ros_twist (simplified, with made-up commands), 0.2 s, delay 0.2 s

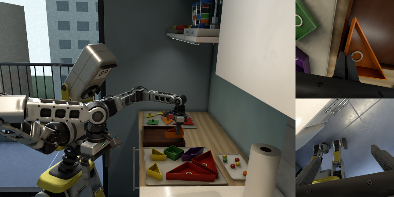R 312 -255 235, 0 0 -100, 0 -100 0, 110. L 374 496 94, -2 5 -100, -42 90 6, 2. Base. Camera 736 -854 697, -37 89 -27, 92 39 2

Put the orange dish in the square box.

right_twist: {linear: {x: 0.000, y: 0.000, z: 0.000}, angular: {x: 0.00, y: 0.00, z: 0.00}}
right_gripper: {position: 0.110}
left_twist: {linear: {x: 0.002, y: 0.001, z: -0.084}, angular: {x: 0.00, y: 0.00, z: 0.00}}
left_gripper: {position: 0.000}
cmd_vel: {linear: {x: 0.000, y: 0.000}, angular: {z: 0.00}}
